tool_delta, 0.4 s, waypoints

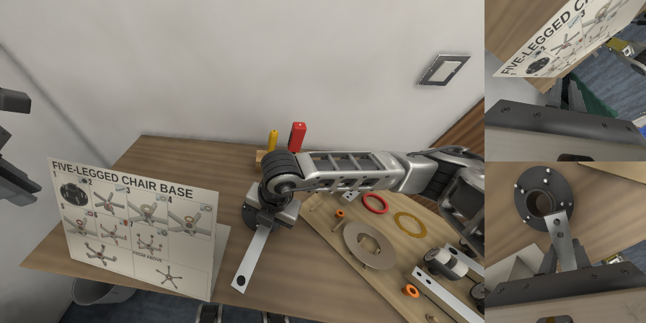R 66 419 180, 0 100 1, 88 0 -48, 30. L -360 229 149, 1 100 0, 46 0 -89, 14. Base. Head 0 46. Camera 529, 0 72 69, 100 0 0

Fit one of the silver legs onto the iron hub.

R483474544501499489470 L500500500 B500500500
